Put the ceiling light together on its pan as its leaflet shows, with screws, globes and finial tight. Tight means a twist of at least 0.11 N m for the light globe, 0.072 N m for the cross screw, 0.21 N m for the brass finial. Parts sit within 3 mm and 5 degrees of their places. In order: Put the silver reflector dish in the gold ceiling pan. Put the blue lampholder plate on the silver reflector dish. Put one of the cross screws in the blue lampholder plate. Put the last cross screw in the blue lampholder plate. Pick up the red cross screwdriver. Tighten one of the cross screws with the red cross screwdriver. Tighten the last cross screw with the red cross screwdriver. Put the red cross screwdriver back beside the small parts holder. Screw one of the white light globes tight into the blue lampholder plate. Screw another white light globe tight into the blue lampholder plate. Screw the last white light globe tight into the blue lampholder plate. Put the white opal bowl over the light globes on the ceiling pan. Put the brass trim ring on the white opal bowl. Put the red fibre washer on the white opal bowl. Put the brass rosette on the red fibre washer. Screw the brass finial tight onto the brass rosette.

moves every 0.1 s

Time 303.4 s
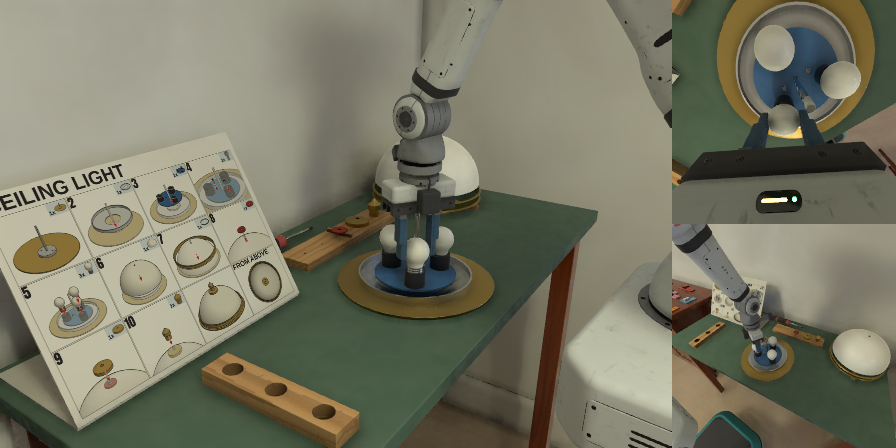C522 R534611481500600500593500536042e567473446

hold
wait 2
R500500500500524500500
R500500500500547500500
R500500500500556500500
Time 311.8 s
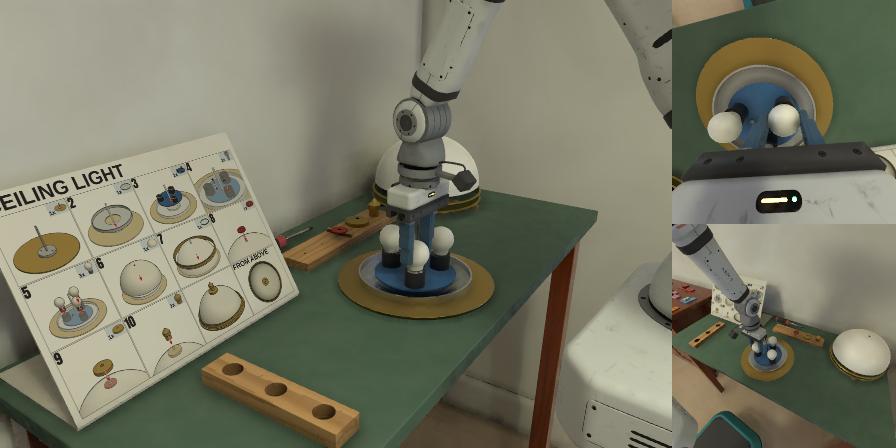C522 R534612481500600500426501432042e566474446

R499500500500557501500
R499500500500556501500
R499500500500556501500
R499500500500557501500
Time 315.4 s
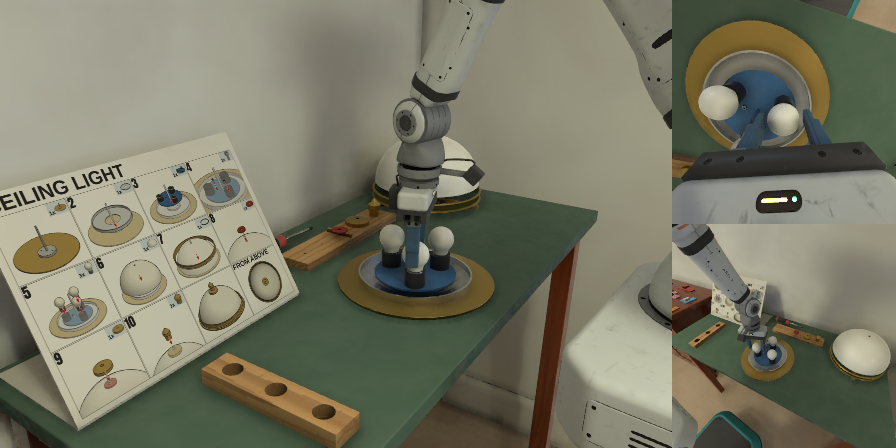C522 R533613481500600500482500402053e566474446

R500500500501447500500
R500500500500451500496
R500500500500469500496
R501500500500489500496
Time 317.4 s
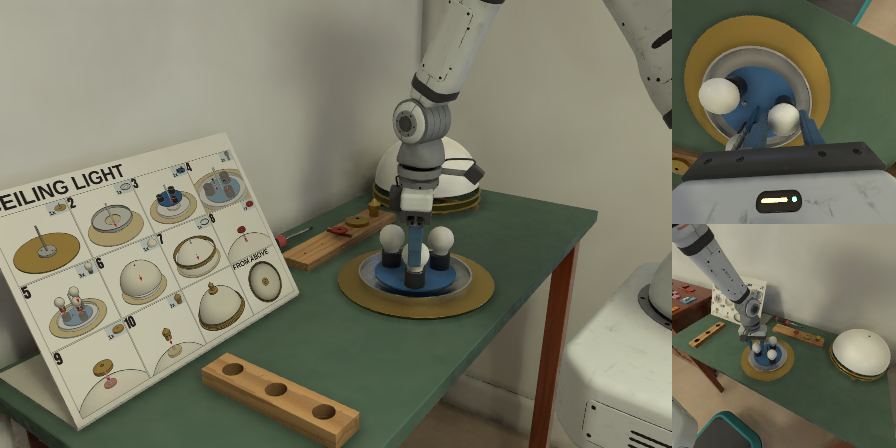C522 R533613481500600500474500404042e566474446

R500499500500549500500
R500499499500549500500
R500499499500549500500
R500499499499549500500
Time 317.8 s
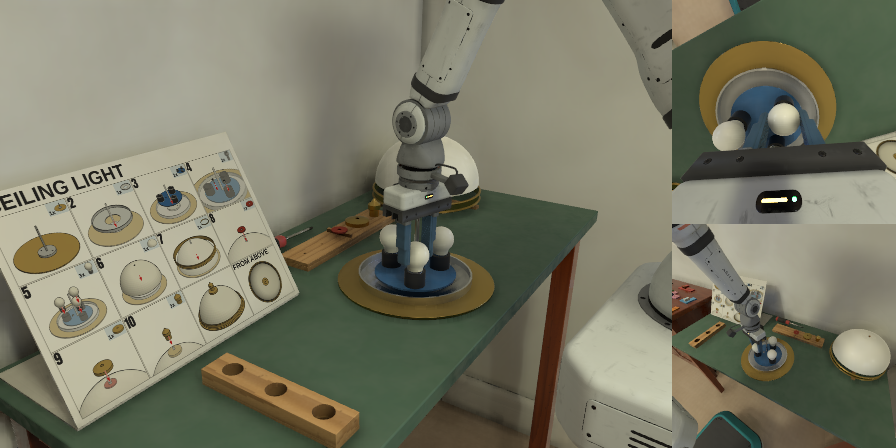C522 R533613481501600500416501446042e566474446

R500499499499549501500
R500499499500549501500
R500499499500547500500
R500499499500536501500
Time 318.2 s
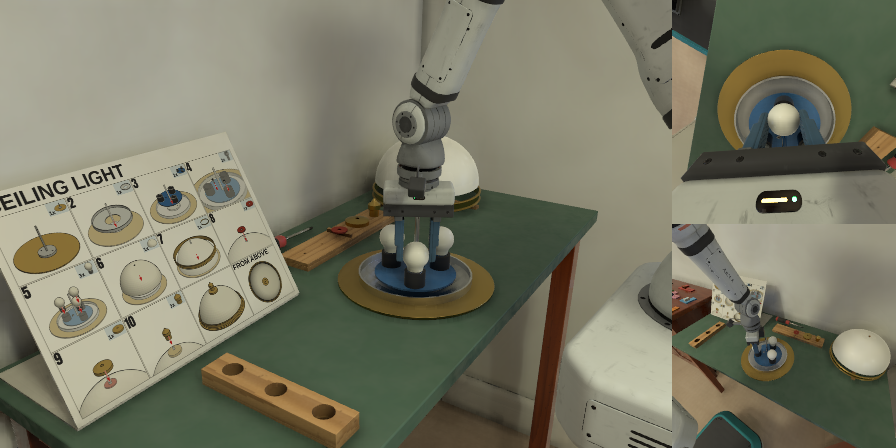C522 R534613481501600500400501506042e566474446

R500499499500525501500
R499499499500519500500
R499499499500518500500
R499499499500518501500
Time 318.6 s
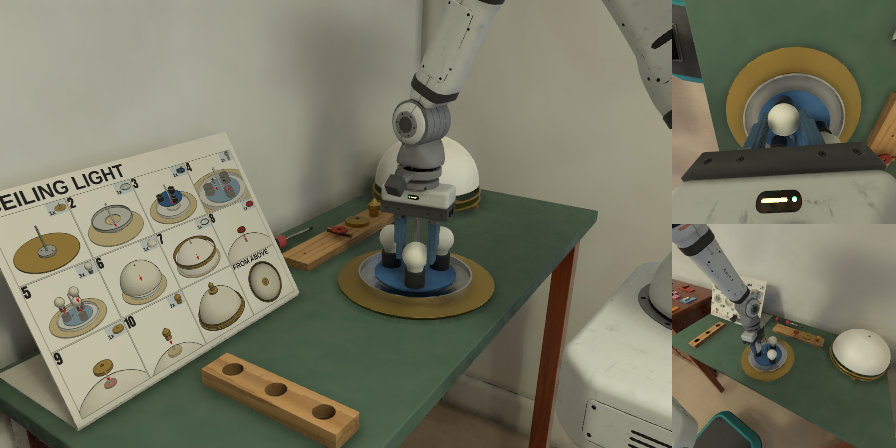C522 R534613481501600500411500546042e566474446

R499498499500518501500
R499499499500517501500
R499499499500517501500
R499498499500513501500
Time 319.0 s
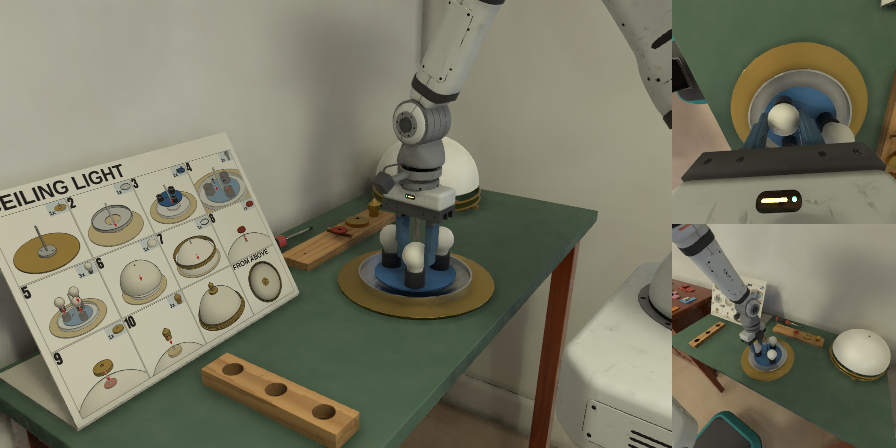C522 R534613481501600500426500567042e566474446

R500500500500498500500
hold
hold
hold
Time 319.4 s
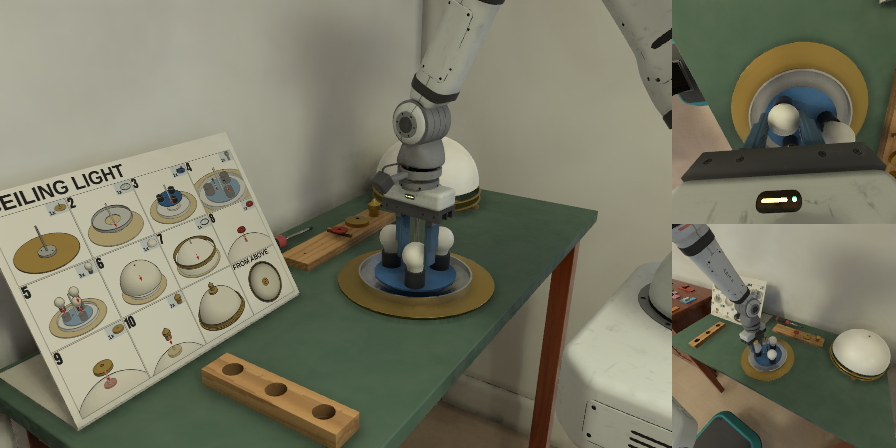C522 R534613481501600500425500566042e566474447

hold
R500500500500499500515
R500500500500499500510
hold
hold
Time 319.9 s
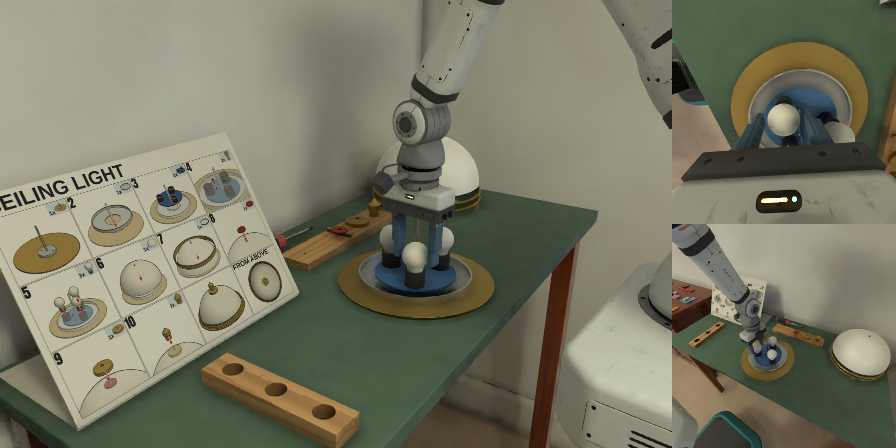C522 R534613481501600500425500566057e566474447

hold
hold
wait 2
R500478500
R500457500
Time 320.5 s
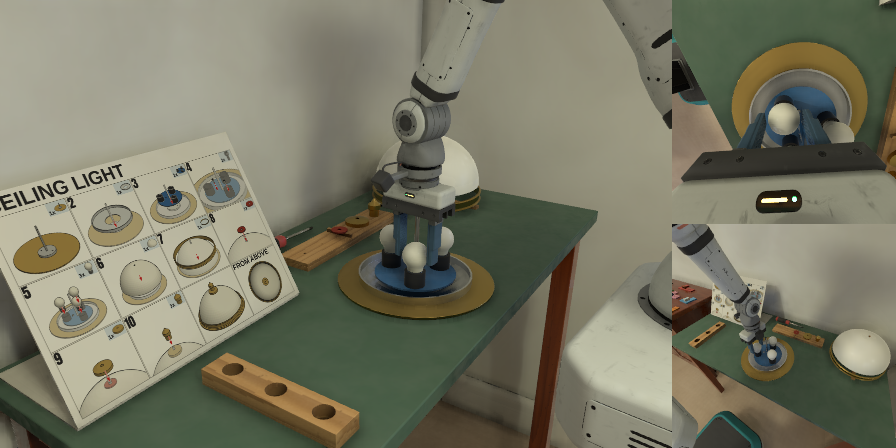C522 R534610481501600500425501566052e567472445

R502450502499500501500
R505457506498500502503
R508469516495499504500
R514481524492499506508
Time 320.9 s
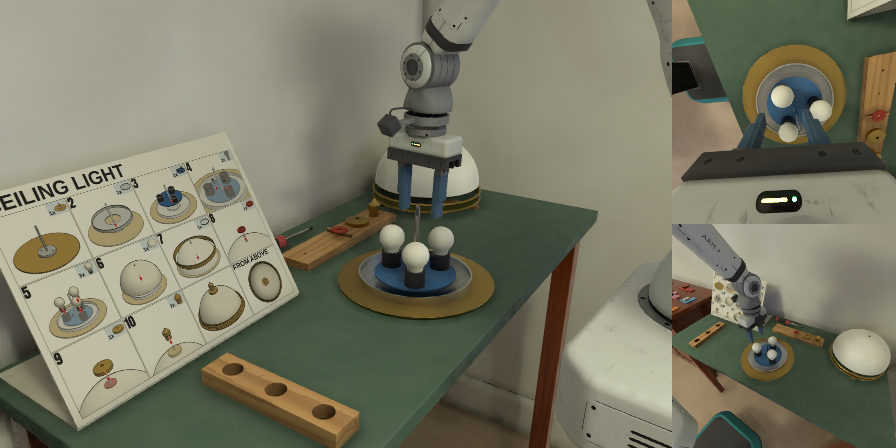C522 R536592484497600497424500565055e578464438

R519495535489499509500
R523505542488498511505
R525510547489498514500
R526511548490498516505
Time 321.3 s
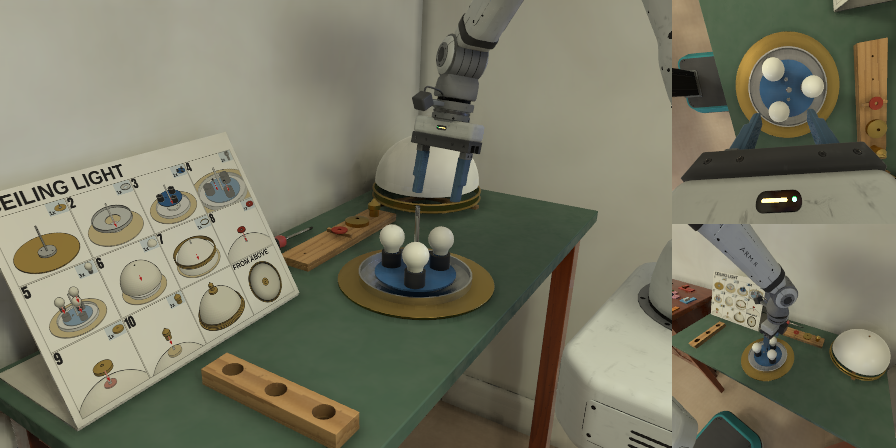C522 R545592501481596480423498564065e584470453

R526511549493498519500
R525511550496498522505
R525511551499499524500
R525510551502500525505
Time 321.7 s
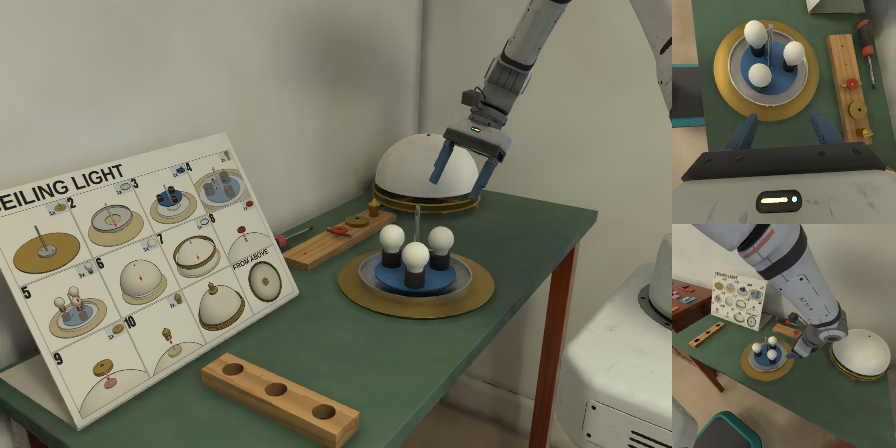C522 R554596520457586472424482563075e595483473

R525510552507501526500
R525509553511503527505
R525509554514504527500
R525509555518506526505
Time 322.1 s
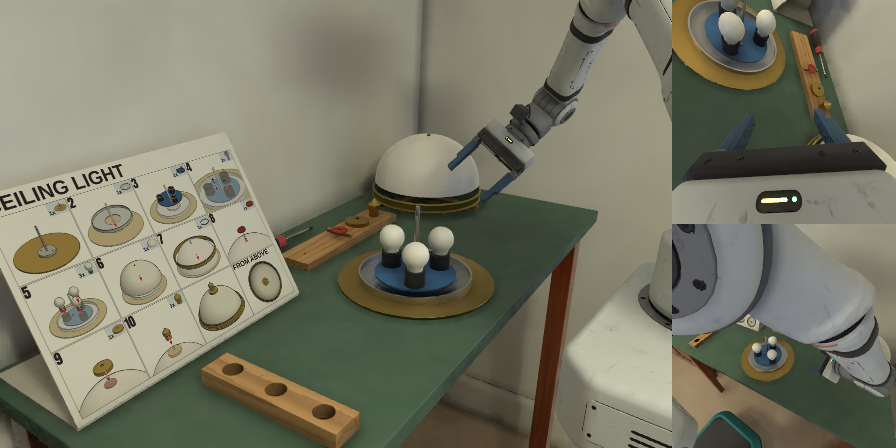C522 R566600545423562484442443559085e610501487

R526508556522508524500
R527508556525510523505
R527508556528512521500
R528508557531515519505
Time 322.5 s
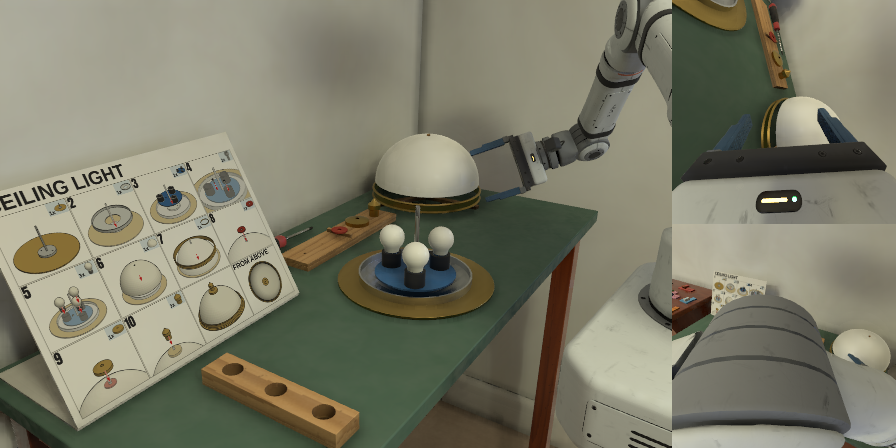C522 R578604570406532512475411538095e623521496

R529506557533517517500
R528506552531516516500
R517504532519511510500
R505502511507505504500
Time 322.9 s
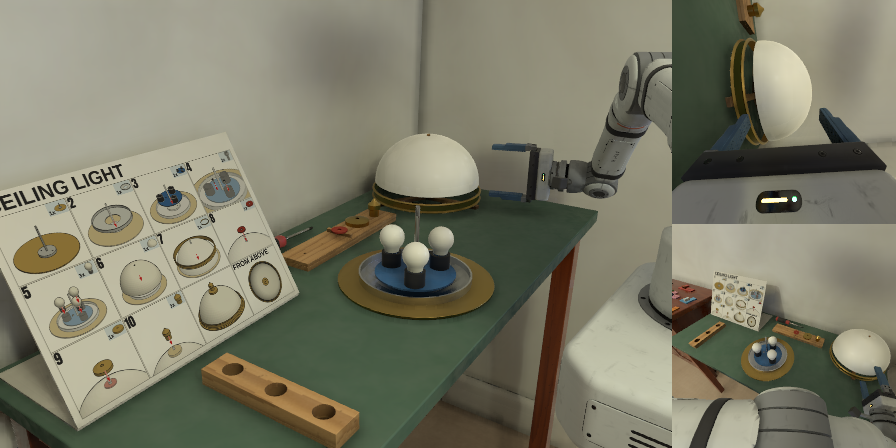C522 R589607590408501539499400501100e629544499

hold
hold
hold
hold
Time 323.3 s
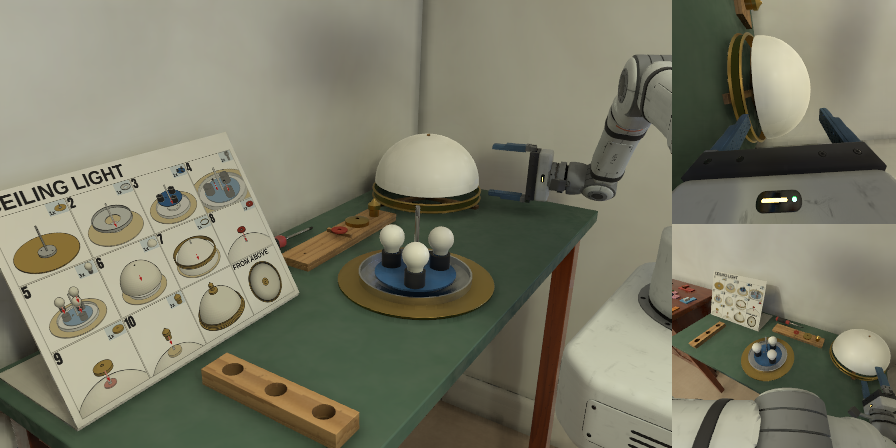C522 R589606591408500540500400500100e629545499

hold
R499500500
hold
hold
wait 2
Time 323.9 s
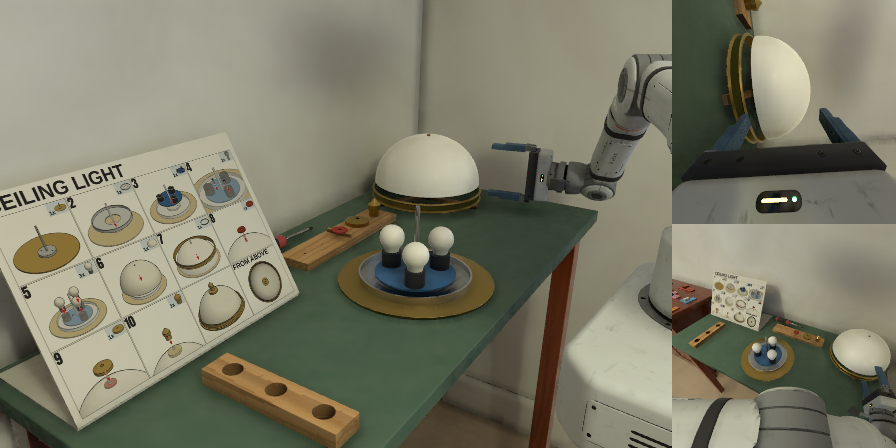C522 R589606591408500540500400500100e629544499

R492500502
R484499504500501500500
R481500506
R483499507
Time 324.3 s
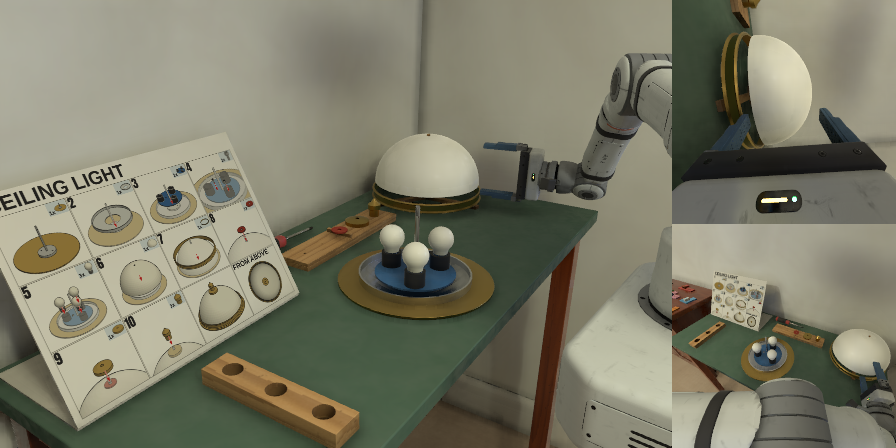C522 R583606592409500540500400500100e625544500

R485499507
R487499506500500500496
R494497502
R501494499500500500486
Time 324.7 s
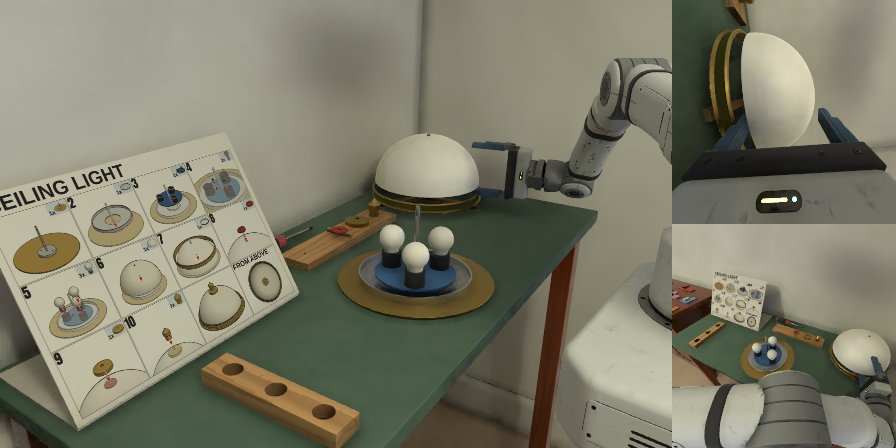C522 R578606594408500540500400500096e622546500

R507490497501500501500
R508487496501500502485
R508485496501500503500
R508482496502500504484
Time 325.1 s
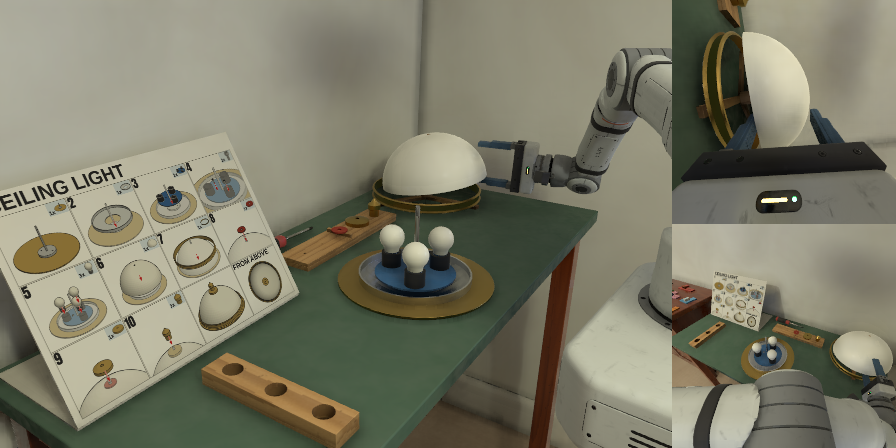C522 R581602593409498541502400499074e624542500

R506481497502500505500
R502481500503500505490
R495482502503500506500
R490483504503500507493
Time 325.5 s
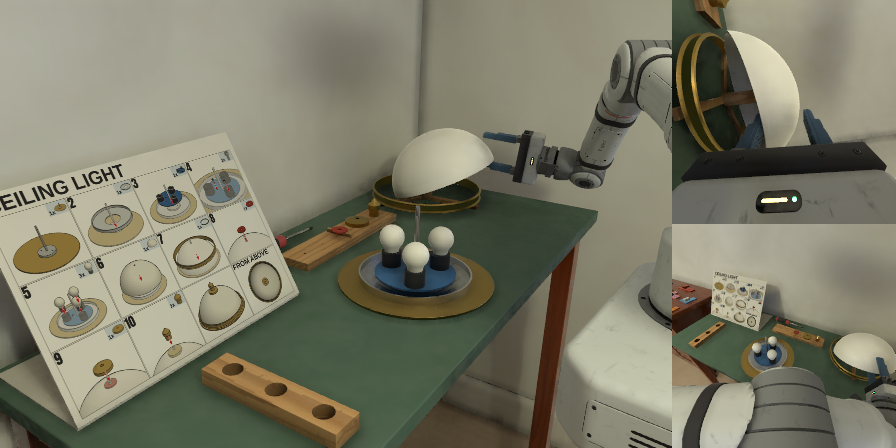C522 R582593593409489541510401496055e624539499

R487484505504499508500
R486484506504500508491
R485483507503500508500
R485483506503500507490
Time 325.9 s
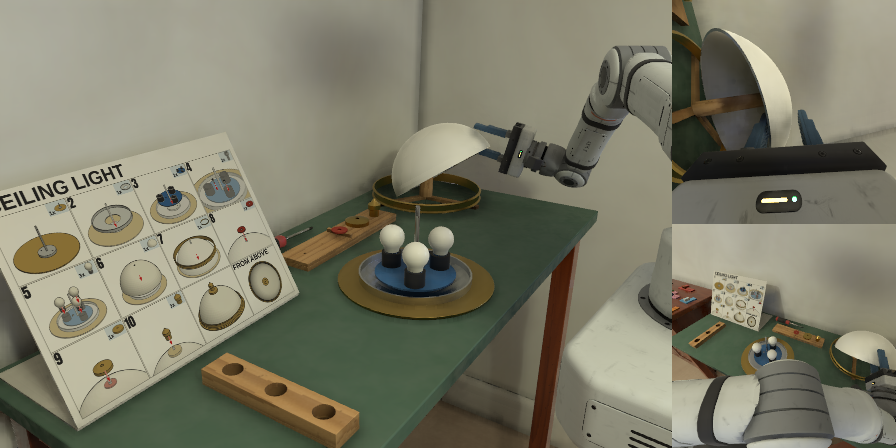C522 R576586595411477539521403491039e620542500

R485485506503500506500
R486485506503500506491
R486488506502500505500
R488489505502500504492
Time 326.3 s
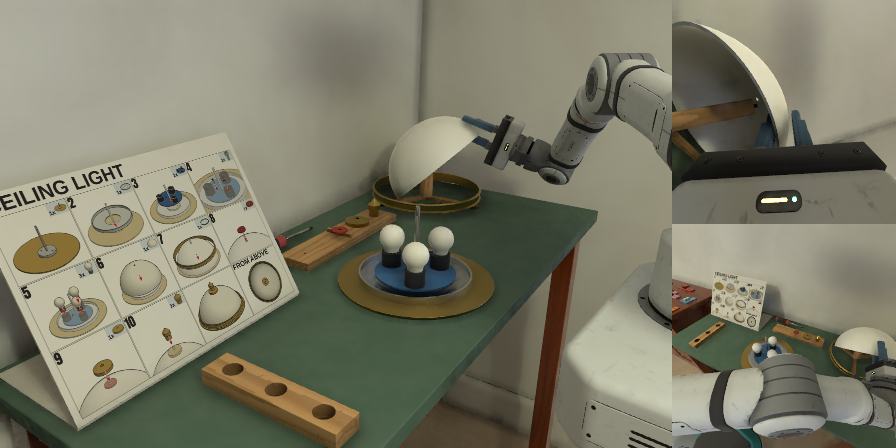C522 R570581598413468538529405487022e616544501

R488492504501500503500
R490493504501500502486
R491497504
R494499503
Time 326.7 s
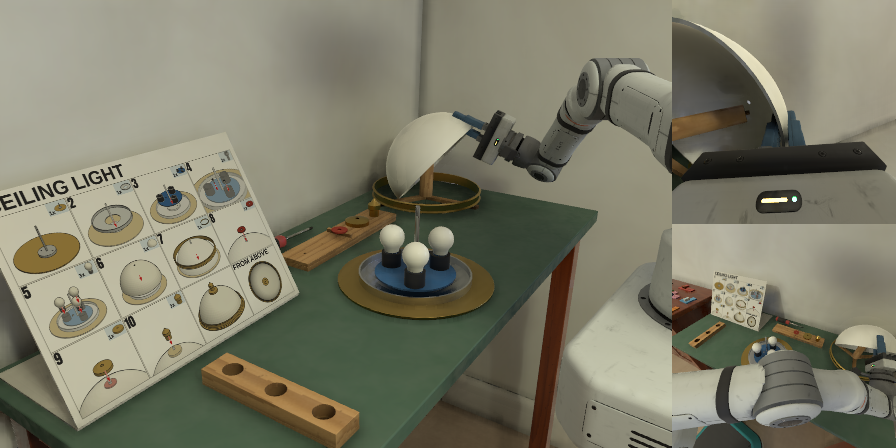C522 R566577600415463537534407486009e613546501

R497503502500501499500
hold
hold
hold
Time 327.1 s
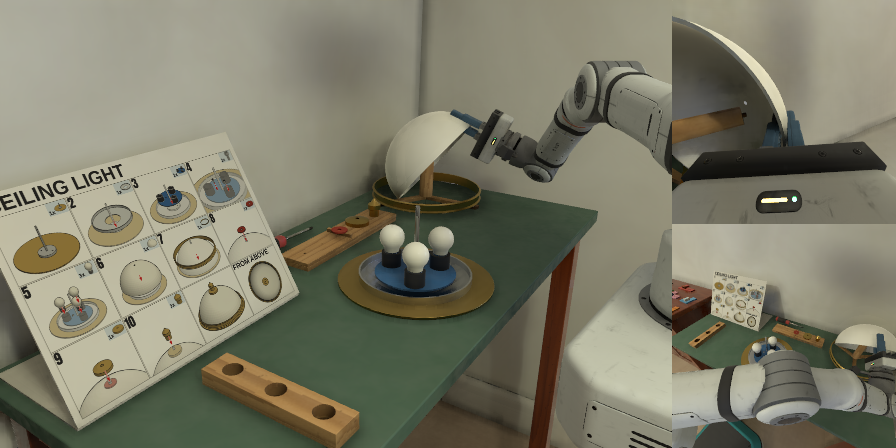C522 R565577600416461537535408484007e612547501

hold
R499501501
R499496501
R500485501
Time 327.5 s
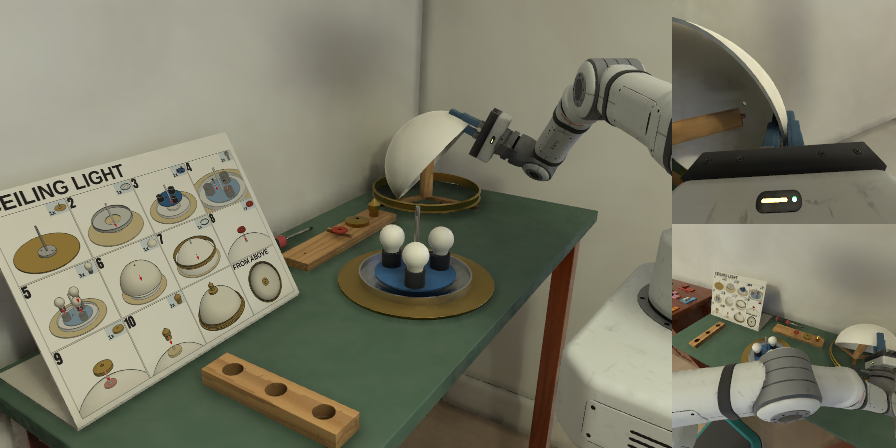C522 R564576600415463538534407485007e612546501

R502472500
R503455499
R501446498
R499446497502499503500
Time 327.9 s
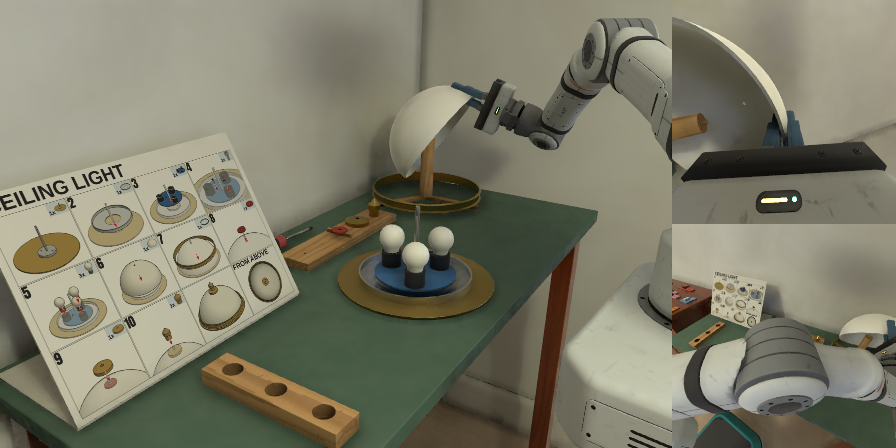C522 R565561600414467538530406487007e613531499

R498448494
R496454488502498501500
R494460481502496500500
R491471471501494500500
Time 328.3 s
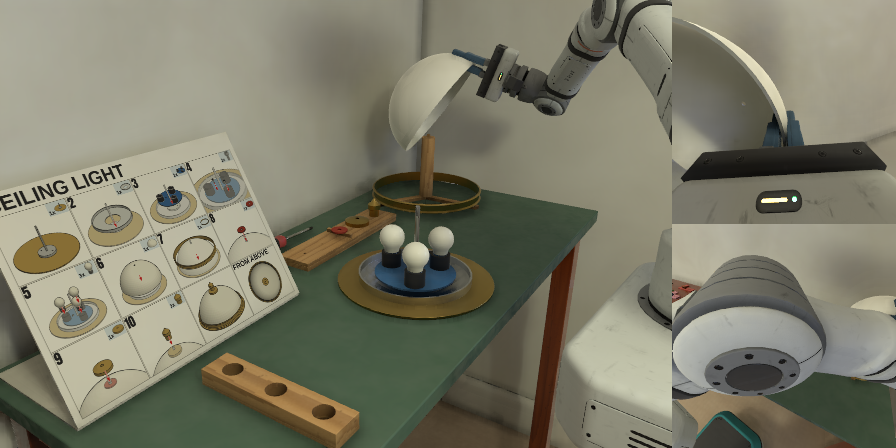C522 R563541594411469534529405488007e612515494

R489480461502492499500
R486488451502490498500
R485492446502489498500
R484495444502488499500
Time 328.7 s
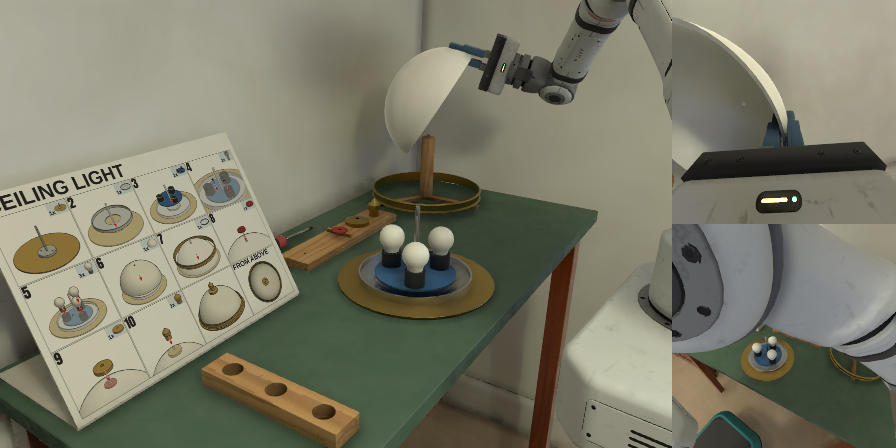C522 R558537576406473523525404491007e611499486

R483495444502488499500
R483495444501488499500
R484495443501487499500
R485495443501487500500
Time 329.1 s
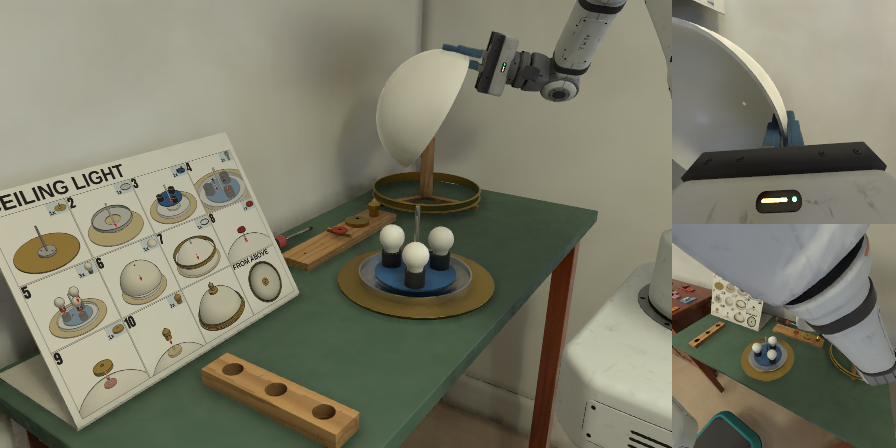C522 R550536549402478503522402496007e608488478

R485495444501487501500
R484495443500487501500
R484495443500487501500
R485495443499487502500
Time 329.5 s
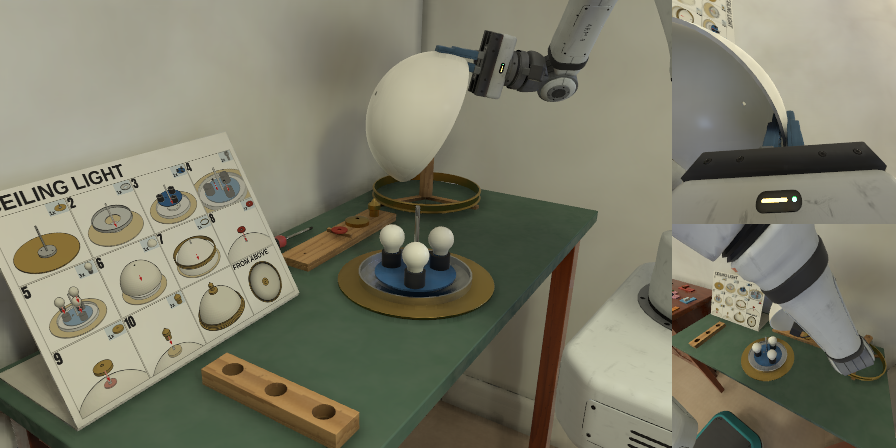C522 R544534528403480487521402500007e605480470

R486495443499487502500
R486495444499487502500
R487496446499487503500
R489503454498489503500
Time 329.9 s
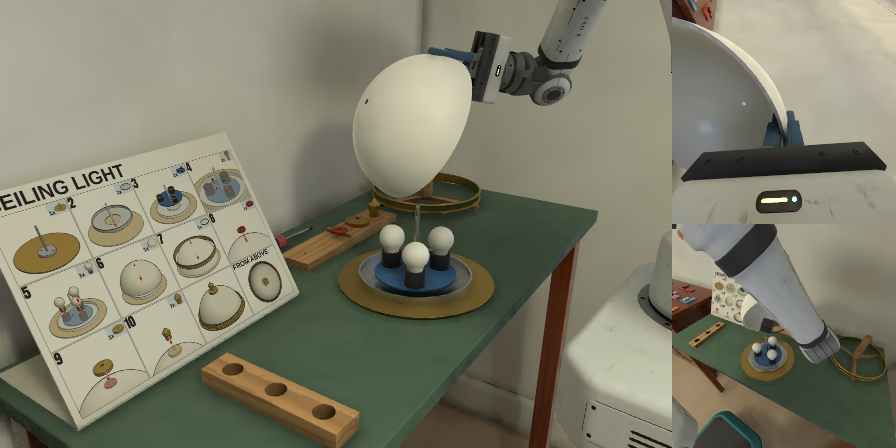C522 R538533501408478467521402507007e601474463

R491511464498492502500
R494521477499495502500
R497528487499497502500
R499534494499498502500
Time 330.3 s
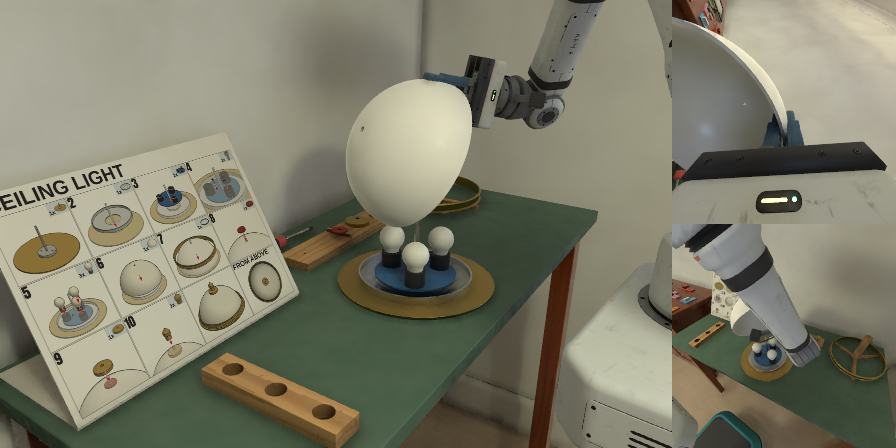C522 R535541493410478462520402509007e597476466

R500536498
R500537499
R500535500
R500521500
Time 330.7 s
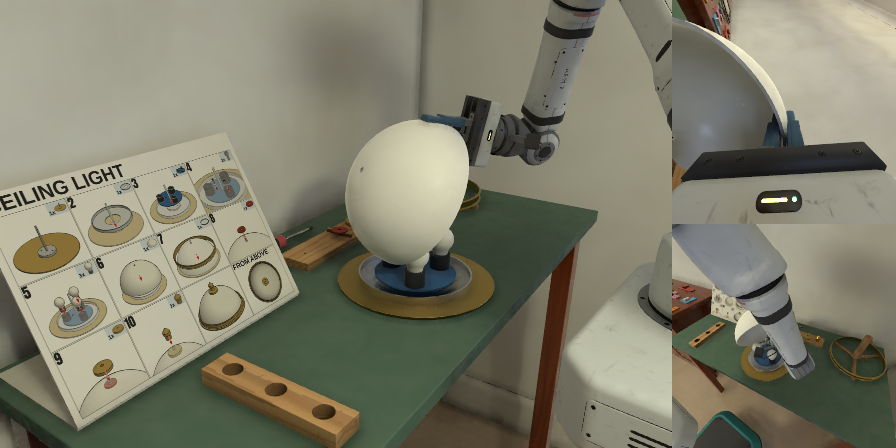C522 R535559493411478461520402509007e595487476

hold
R501497498
hold
R501498500499500503500
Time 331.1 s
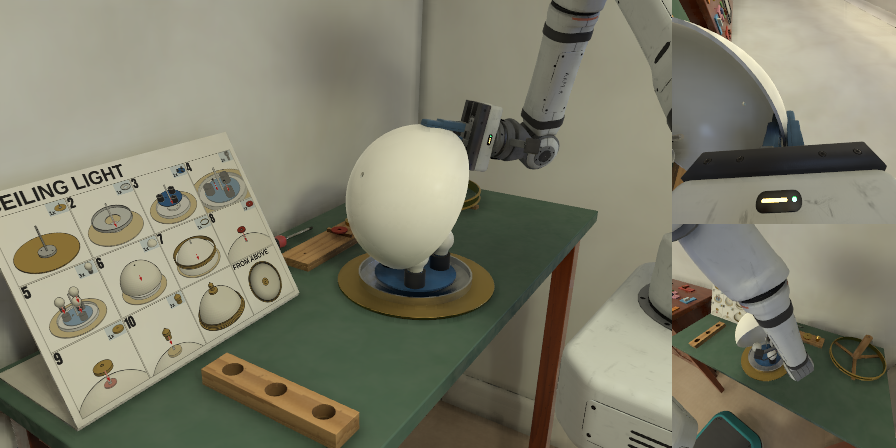C522 R535560492411478461520402509007e595488477

hold
R500498500499500503500
hold
R500498499
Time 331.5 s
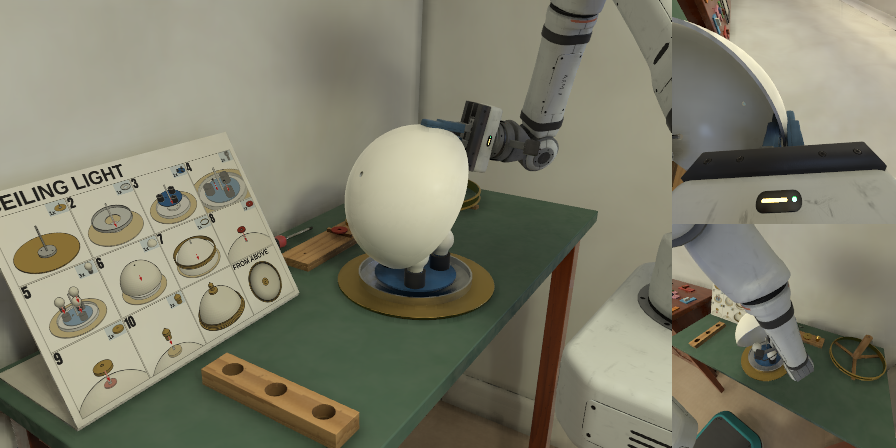C522 R535560493411477461522403509007e595489477

hold
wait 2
R503502501498500504500
R506507502498500505500
R508510503498500505500
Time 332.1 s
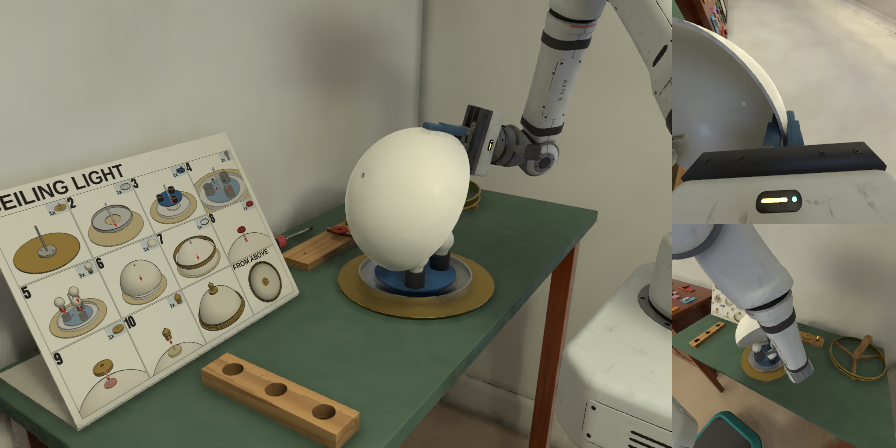C522 R537562493411474462524403510007e595491480

R507509503498501505500
R505508501498501505500
R503507501499500504500
R502507500
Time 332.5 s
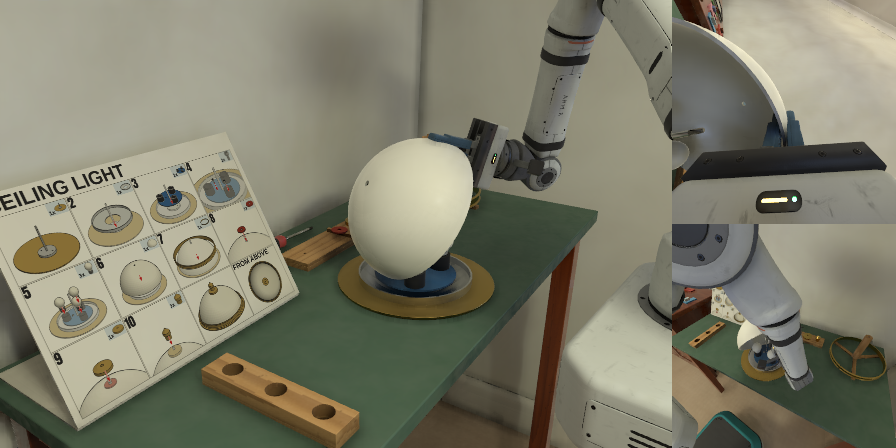C522 R539566494412470463527405511007e596497484

R501506500
R500504500
R500502500
hold
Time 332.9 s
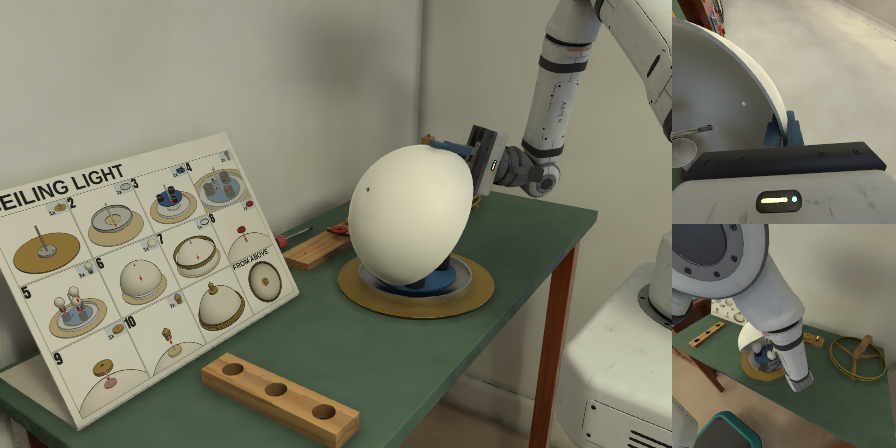C522 R539569494412470462528405512007e595499485

hold
R500499499
hold
R500499499500500501509
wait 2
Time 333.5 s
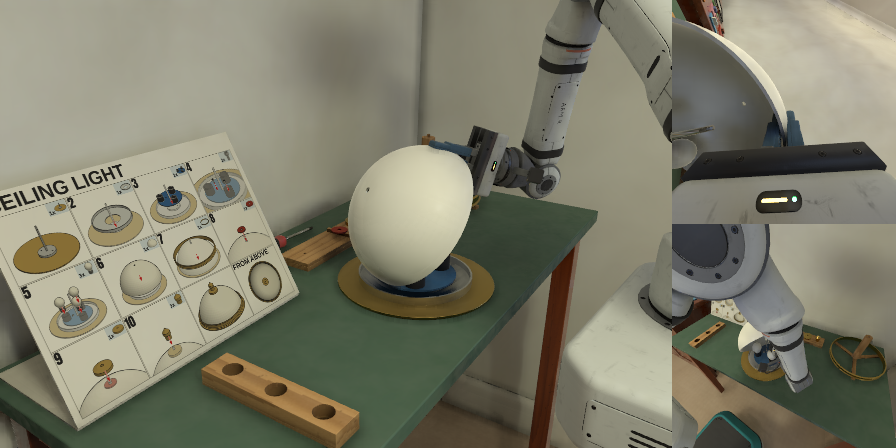C522 R539569494413469462529405512007e595499485

hold
hold
hold
R504502502500500499500
R508505504500501498500
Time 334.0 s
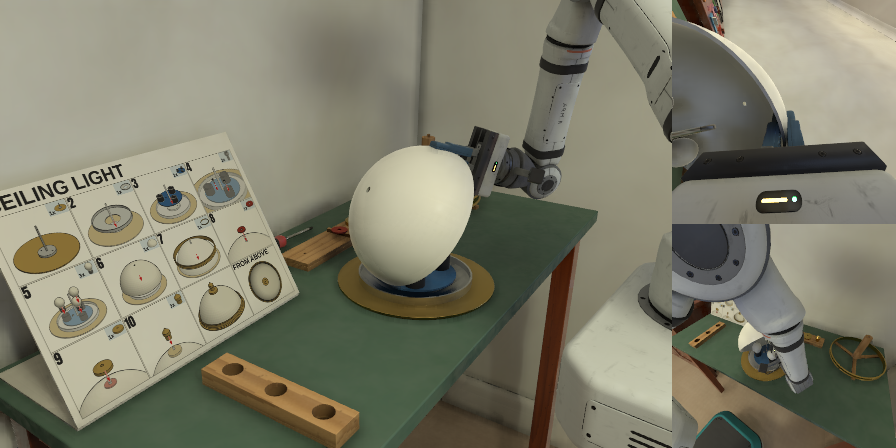C522 R540569495412470463528405512008e596499485

R511508505501501497500
R513510505501501496509
R514512506503501493509
R514513506504500490515
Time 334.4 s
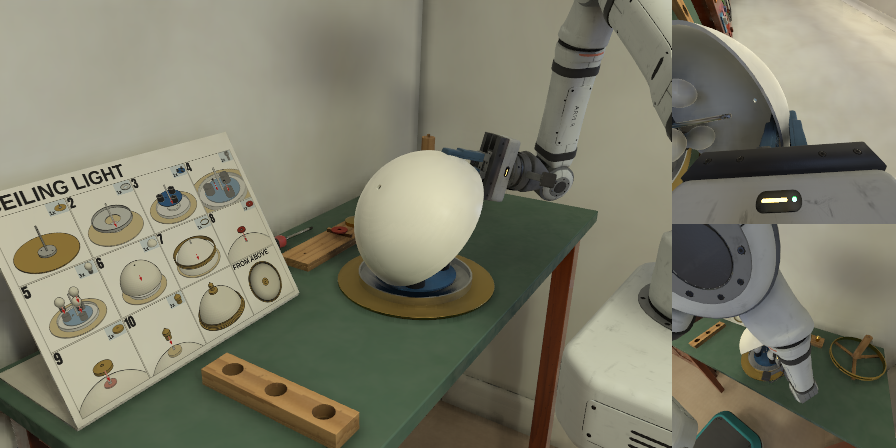C522 R546574497410476463522403509016e600501487

R512510505503500491506
R509507503502500494511
R508506504502500496500
R510509504502500495522
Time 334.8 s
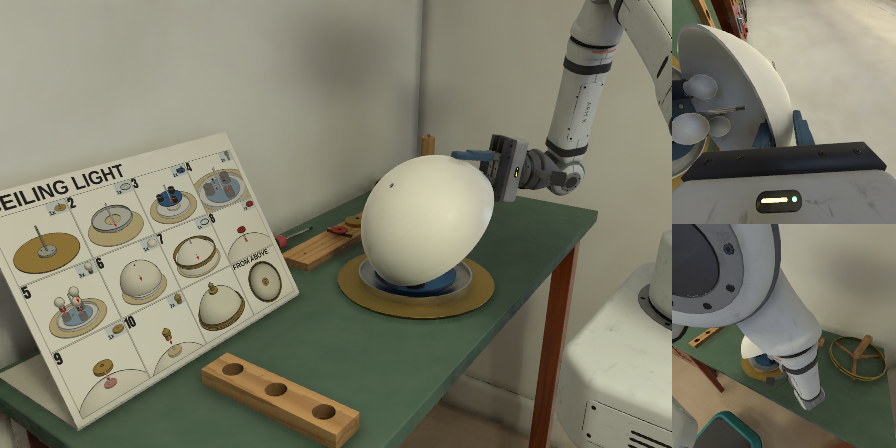C522 R550578499409484462514401506030e605500487

R513513505503500494500
R515515505503500493518
R515518506502500494500
R514520506502500495508
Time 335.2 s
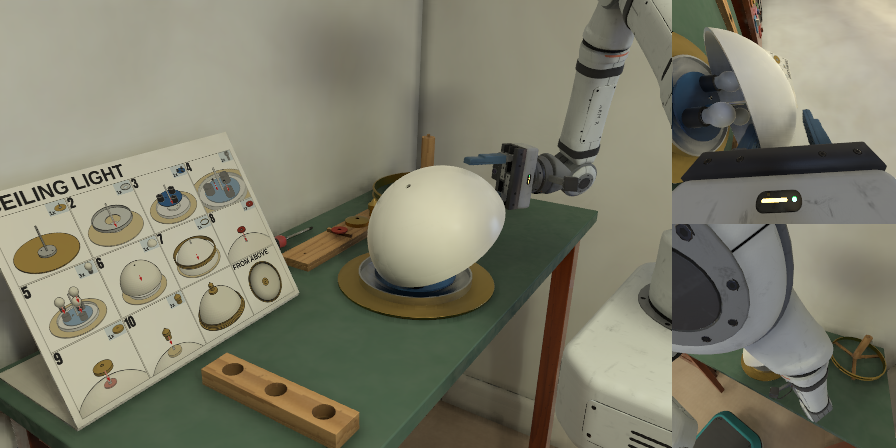C522 R556585501408493462506400503057e609502488

R513520506502500496500
R511520505502500496506
R510519504501500497500
R509519503501500498503
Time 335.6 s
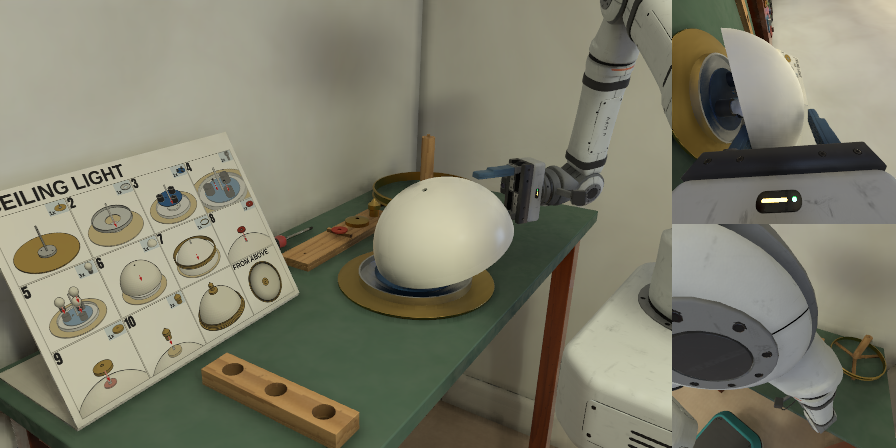C522 R561594503408498462501400501071e613508491

R507516502
R505512501
R503507501
hold
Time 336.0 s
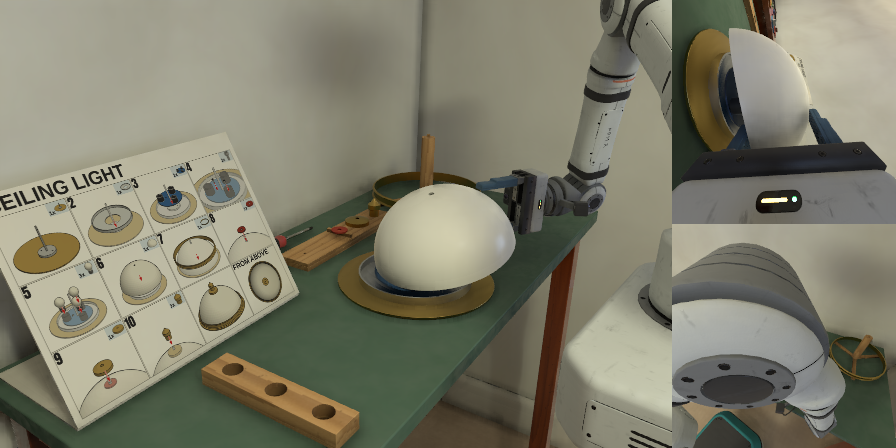C522 R563599504408499462501400500071e615512493

hold
hold
R500502501500501499505
R500505501500501499509
R499507501
